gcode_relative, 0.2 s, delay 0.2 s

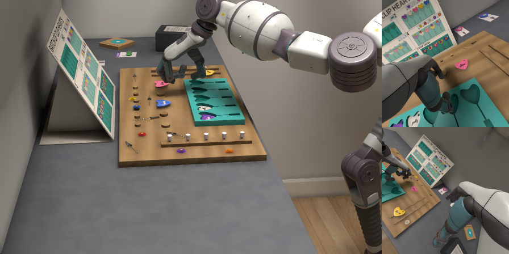R 538 -546 283, 0 0 -100, 100 0 0, 119, tips 21 -14 152, 30 130 154, 6 130 155. L 713 -240 60, -16 -5 -99, -92 38 13, 28, tips 24 -25 133, 25 -92 135, 8 -54 93. Camera 1542 1374 696, -43 -81 -40, -88 47 0

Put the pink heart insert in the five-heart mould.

T1 G91 G1 X-0.1 Y-0.1 Z0.0
T2 G91 G1 X-2.1 Y-27.8 Z-1.3 A2.8 B0.8 C-0.5 S28.3
